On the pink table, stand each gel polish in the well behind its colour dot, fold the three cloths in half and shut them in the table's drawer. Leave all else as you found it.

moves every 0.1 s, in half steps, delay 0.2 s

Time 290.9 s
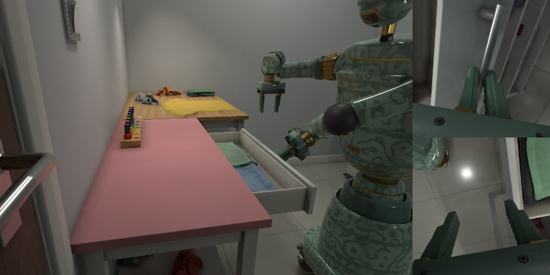C519 R571559522500600500403500478060e590519591 L571597476420558482556582513010e597540421

L472498494
L460498490
L454498488
L450496488
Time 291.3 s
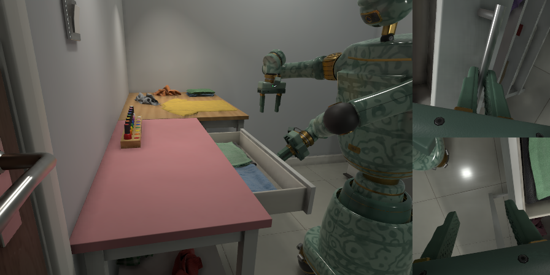C519 R571559522499600500403500478060e590519591 L568597476421558482557581513010e596539420

L445496487
L440496485
L438496486e491478495
L438496486e492478497
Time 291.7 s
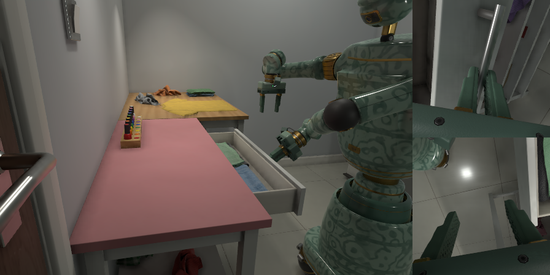C519 R571559522499600500403500478060e590519591 L559597474421559483557581513010e595535418

L440496485e495484498
L440496485e497486497
L440496485e497488499
L440496485e496490500
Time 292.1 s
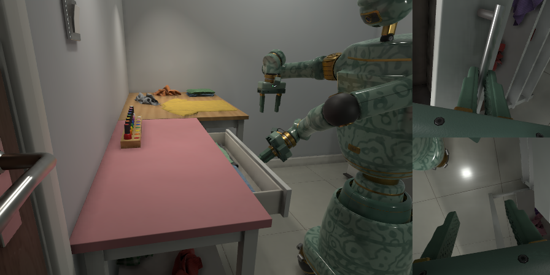C519 R571559522499600500403499478060e590519591 L549597472421559483557581513010e594532417

L440496485e496490501
L440496485
L440496485
L445496485
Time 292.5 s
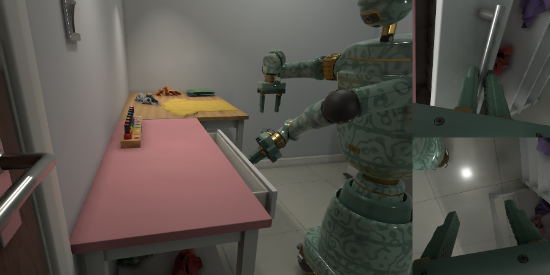C519 R571559522499600500403499478060e590519591 L538597469421559483557581513010e593530417

L450496488
L452496487
L454494488
L459494488
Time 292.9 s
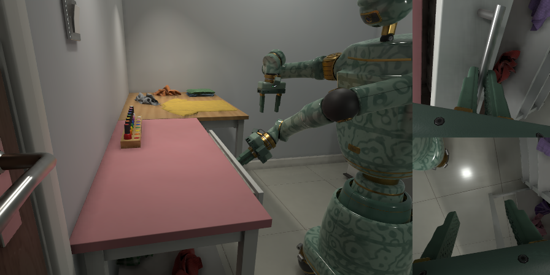C519 R571559522499600500403500478060e590519591 L528597467421559483557581513010e593529418

L461494490
L466494490e503510503
L468494491e505514502
L471494492
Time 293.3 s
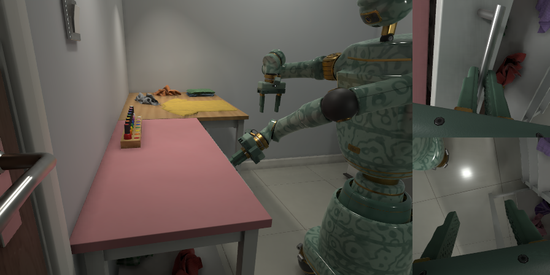C519 R571559522500600500403500478060e590519591 L523597466421559483557581513010e593529419

L476494493
L478494494
L480494493
L481494495
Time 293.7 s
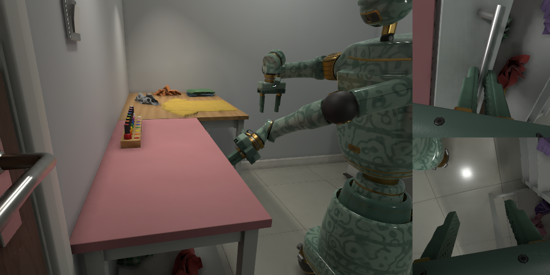C519 R571559522500600500403500478060e590519591 L519597465421559483557581513010e594531419

L483494494
L483494496
L485494495
hold
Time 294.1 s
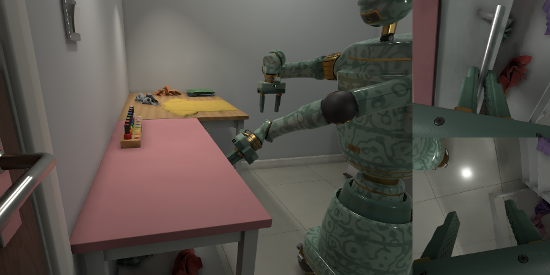C519 R571559522500600500403500478060e590519591 L517597464421559483557581513010e594531420

hold
L487494494
L485494495
L483494494
L483494496
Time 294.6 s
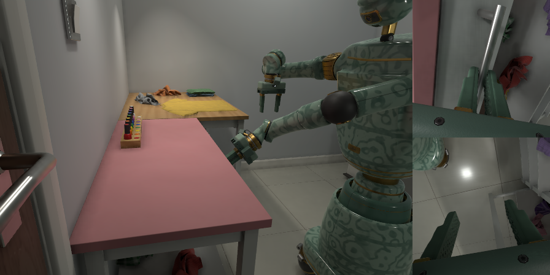C519 R571559522500600500403500478060e590519591 L516597464421559483557581513010e594532420

hold
hold
L490496496500500504510
L495496498500500504514
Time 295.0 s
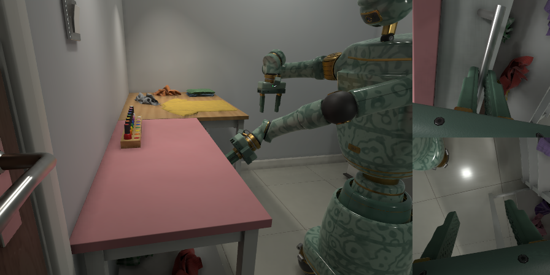C519 R571559522500600500403500478060e590519591 L515597464421559482557581513010e594532421

L502502499
L507500502498500501505
hold
hold
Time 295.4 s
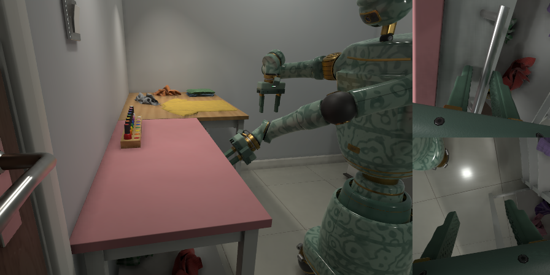C519 R571559522500600500403500478060e590519591 L515597464420557482556582513029e594532420

L505498502
L510494503
L514488503
L521484505500500500503
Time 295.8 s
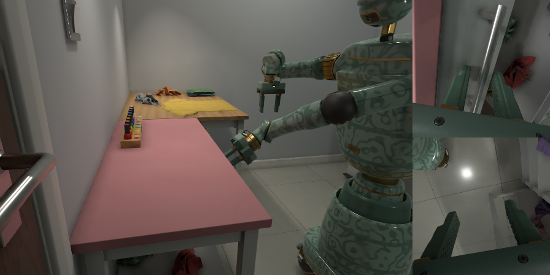C519 R571559522500600500403500478060e590519591 L516597464420557482556582512029e594532420

L528478506
R502498499500500500507 L533474506502500499511
L538474509501500497500e493478483
R500498500500500500507 L542472509502500493519
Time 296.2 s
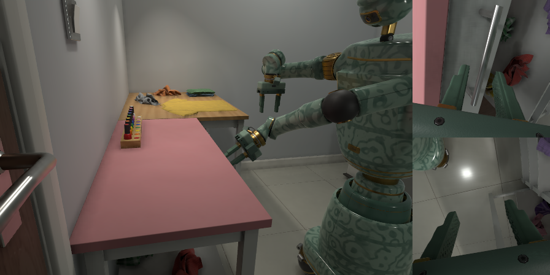C519 R571559522500600500403500478068e590519591 L522592466420558482556582513043e593529416

L553464509503500486500
R502500499500500500507 L567456506504498483513
L572452497503498481500
R503498501500500500507 L572450486505500479511e497456460
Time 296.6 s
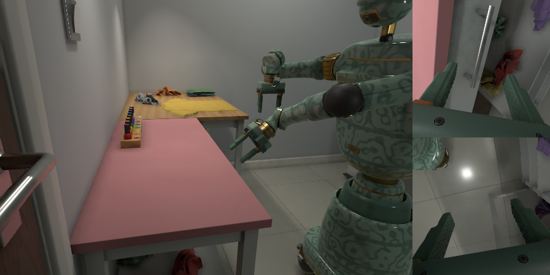C519 R571559522500600500403500478082e590519591 L533585467425565484563576514075e592524411

L570452476505500479500e499450455
R500498500500500500507 L569452473505498479510
L570452470504498477500
R502500499501500502507 L569452468504498477510
